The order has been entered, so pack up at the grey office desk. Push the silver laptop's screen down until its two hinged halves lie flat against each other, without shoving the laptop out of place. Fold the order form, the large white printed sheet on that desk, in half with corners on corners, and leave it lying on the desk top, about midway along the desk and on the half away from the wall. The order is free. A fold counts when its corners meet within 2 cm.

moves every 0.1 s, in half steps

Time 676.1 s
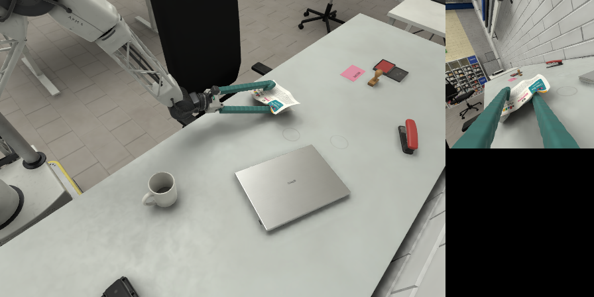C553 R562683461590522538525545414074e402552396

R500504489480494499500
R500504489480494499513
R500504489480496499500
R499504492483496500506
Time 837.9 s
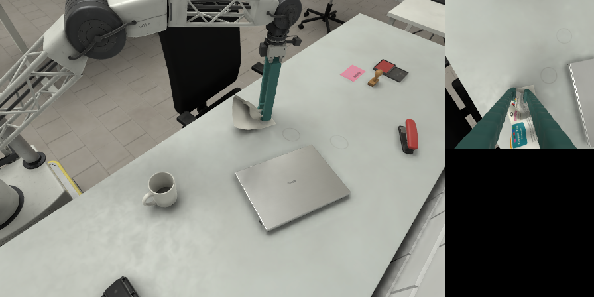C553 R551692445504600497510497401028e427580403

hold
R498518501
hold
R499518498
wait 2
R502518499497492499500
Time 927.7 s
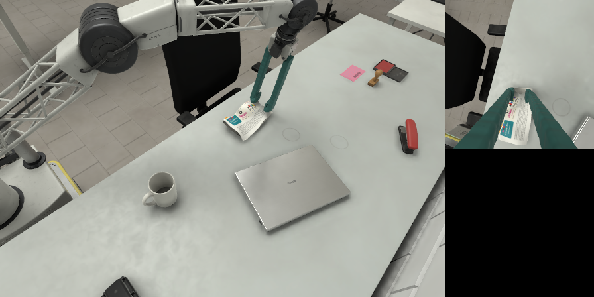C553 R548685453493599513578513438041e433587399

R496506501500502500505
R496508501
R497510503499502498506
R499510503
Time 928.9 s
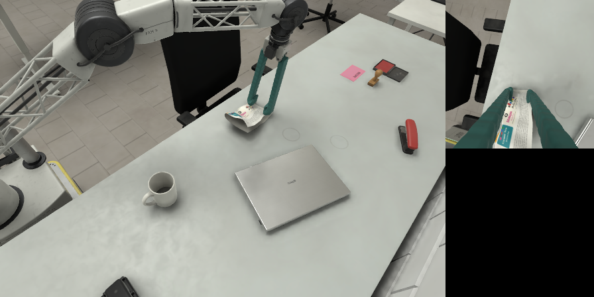C553 R547691455496600507578507437053e430585403

R498508501488500491500
R498504501492500495496
hold
hold
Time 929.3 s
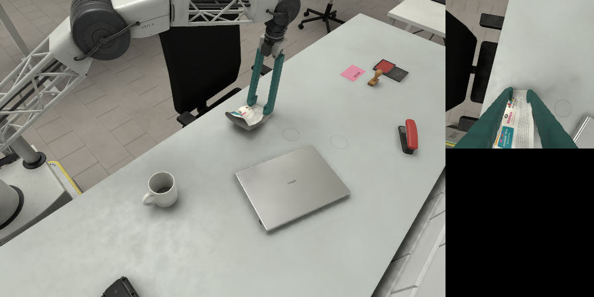C553 R547692455500600501578501437053e428583406

hold
hold
hold
R498500501500500500495
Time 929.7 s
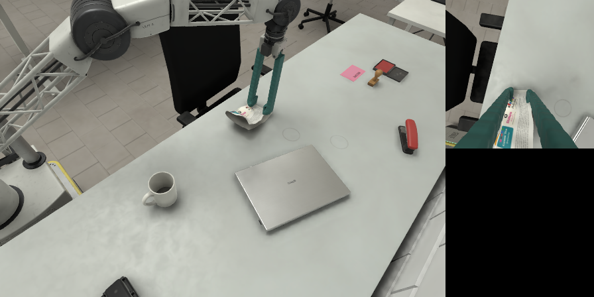C553 R547692455500600501578501437050e428583406

hold
hold
R499500498
R499500498500500500495
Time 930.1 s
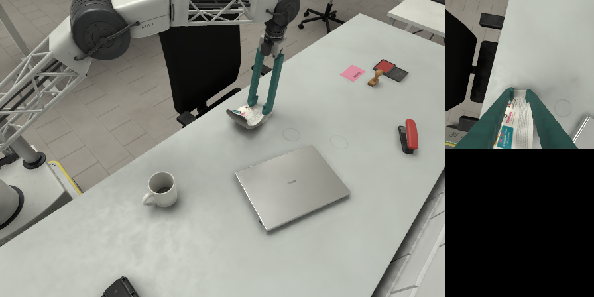C553 R547692455500600501578500437045e427583407

hold
hold
hold
R500500500500500500495
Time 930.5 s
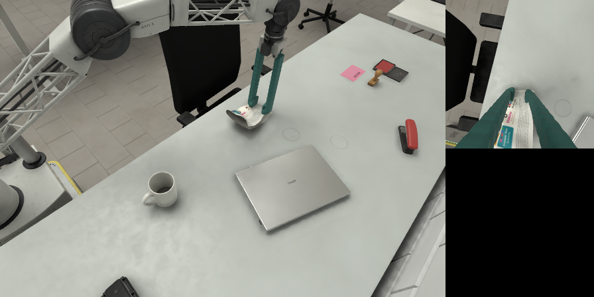C553 R547692455500600501578500437039e427583407

hold
hold
hold
R500500500502500499495
hold
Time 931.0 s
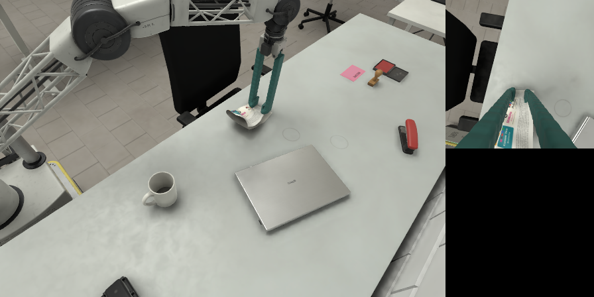C553 R547692455500600501578500437031e427583407

hold
hold
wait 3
R499494498
R499488498
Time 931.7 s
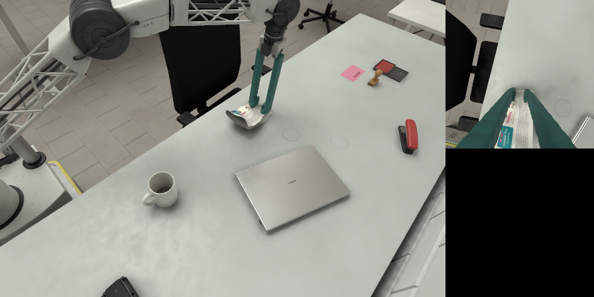C553 R547692455500600501578501437030e427583406

R499484498
R500484500
R500484500
R500484500
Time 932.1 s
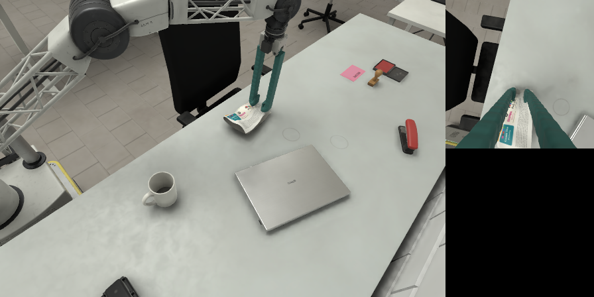C553 R547689455500600501578501437030e427583406

R500484500
R500486500
R499486498
R499484498
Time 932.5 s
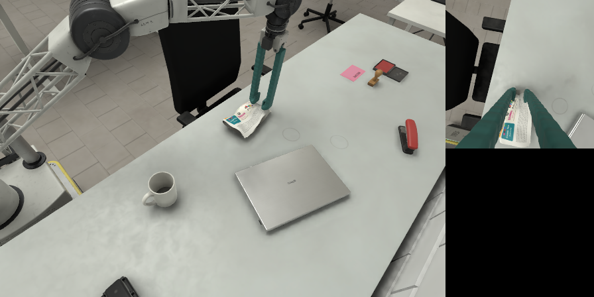C553 R547686455500600501578501437030e427583406

R500484500
R501484502
R501480504
R505472509502500499500
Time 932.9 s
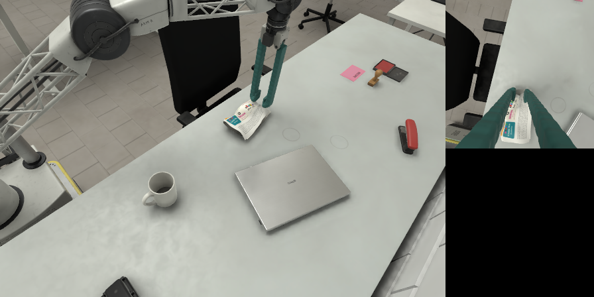C553 R547683455500600501578501437030e428583406

R509470512503500497500
R509470512505500496500
R509468512505500496500
R510470509
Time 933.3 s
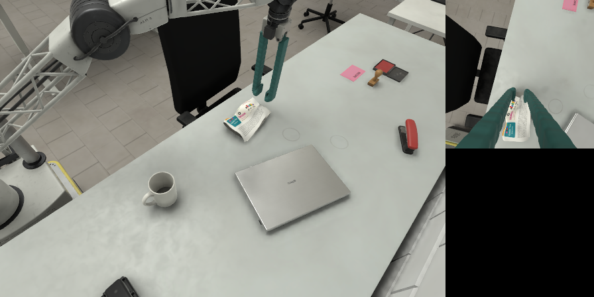C553 R549676458503600504578500437030e427583406

R505482507504500499500
R501494504
hold
hold
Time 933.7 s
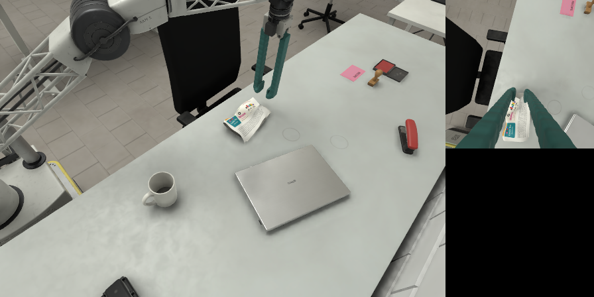C553 R550674459503600505578501437030e428583406

hold
hold
hold
hold
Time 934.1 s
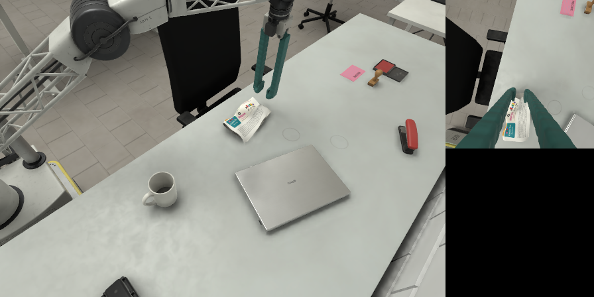C553 R550674459503600505578501437030e428583406

hold
hold
R480500473498502501503
R458500449498504501505
R447494436
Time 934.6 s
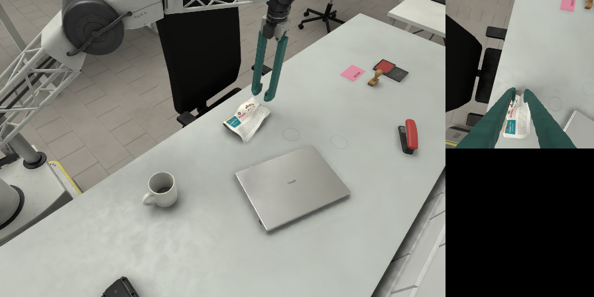C553 R547675454503600504577501436030e423575403

R446492434498502501507
R449496436
R450506439497502503503
R449496436
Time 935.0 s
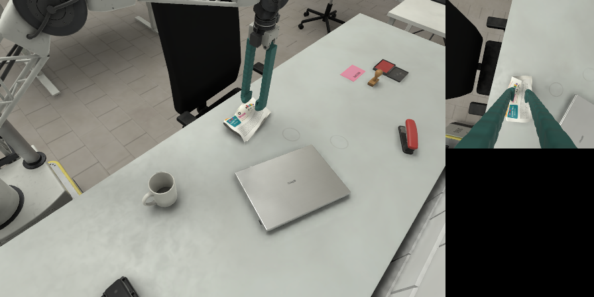C553 R536675441503600504576501435040e412560394

R448498438497502503503
R448500438497502503500
R449500438497502503500
R449498438497502503500
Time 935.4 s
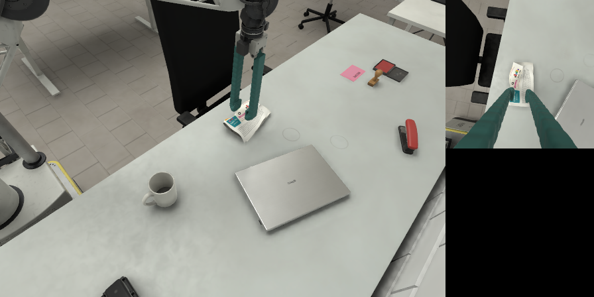C553 R525675428502600503575501434043e402548387

R450500439497502503505
R449498438496502501500
R452500439496502501500
R459514453
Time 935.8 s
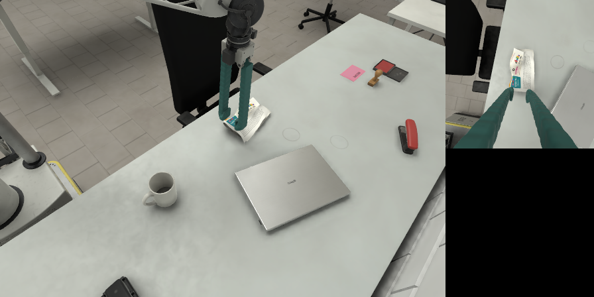C553 R515675415502600502574500433048e392540380

R472534470497500503500
R484556487
R494568496
R500554500
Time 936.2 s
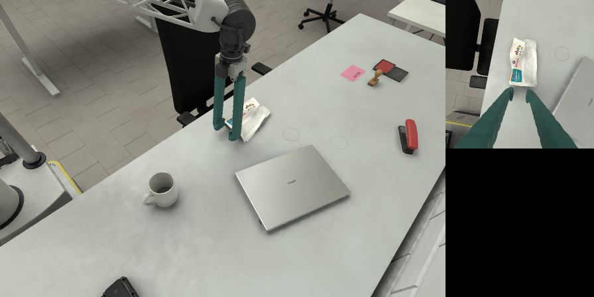C553 R511684411500600501574501433048e392539379

R500532500
R502520499
R500518500
R500510500
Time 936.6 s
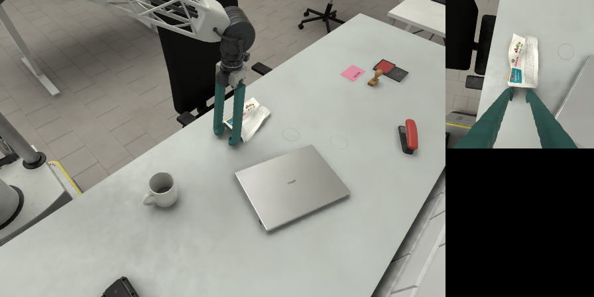C553 R511691412500600501574501433048e394541380

hold
R500500500
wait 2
R503500503
R507500506
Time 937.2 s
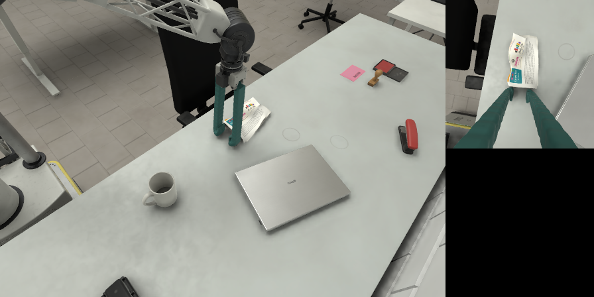C553 R511692412500600501574500433048e394541380

R510500509
R510498509
R512498510
R513498512
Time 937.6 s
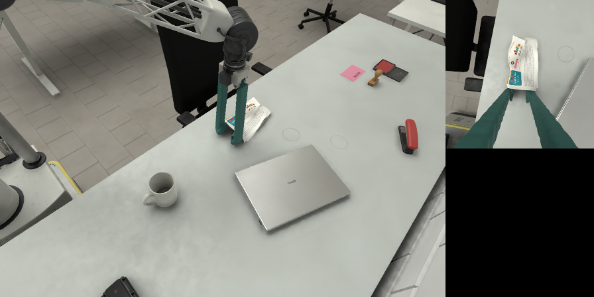C553 R513692414500600501574500433048e396543381

R516498515
R520498518
R525500521
R528500524
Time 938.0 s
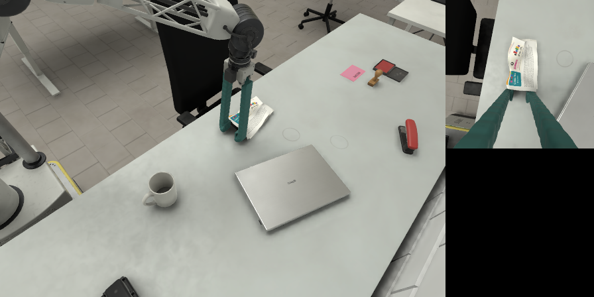C553 R518692417500600501574500433048e400546383

R529500528
R535500532
R538500533
R538498533
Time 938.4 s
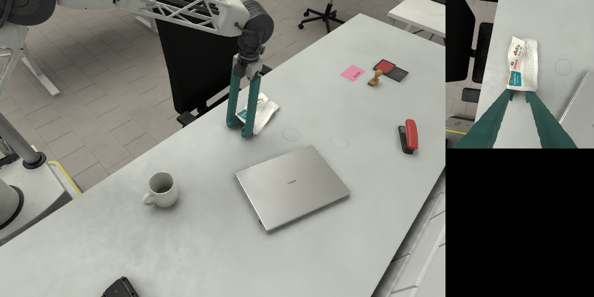C553 R524692423500600500574501433048e406552387

R538500535
R538500535
R538500535
R538498535
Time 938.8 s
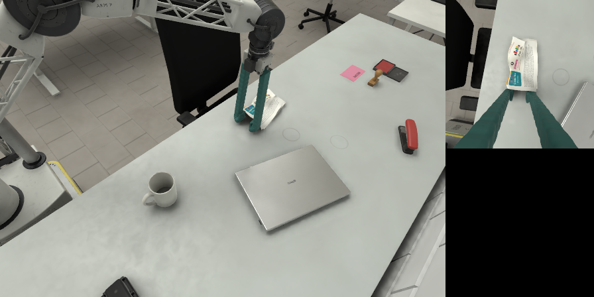C553 R532692430499600500574501433048e413560392

R540500534
R540500534
R540500534
R538500535
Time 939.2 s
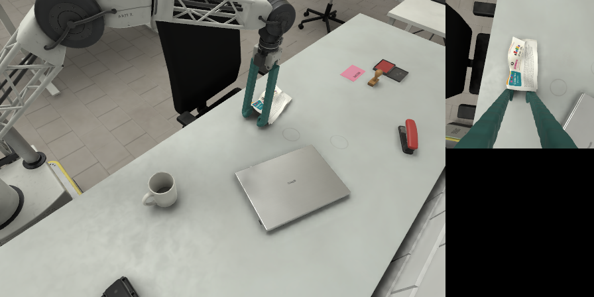C553 R540691437500600500574501433048e421570396

R535500532
R533500531
R529498526
R525500523
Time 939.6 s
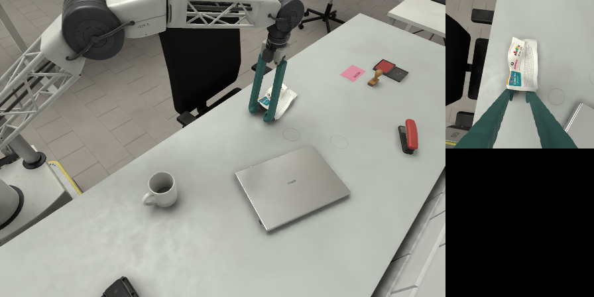C553 R547691444500600500574501433048e427580401

R521498518
R516500515
R512498510
R509498507
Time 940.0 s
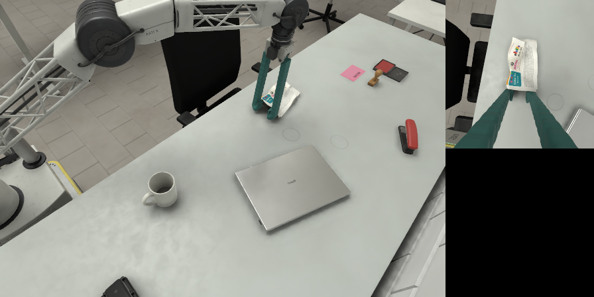C553 R552691448500600501574500433048e431586403

R508500505
hold
R497498497
R490496491
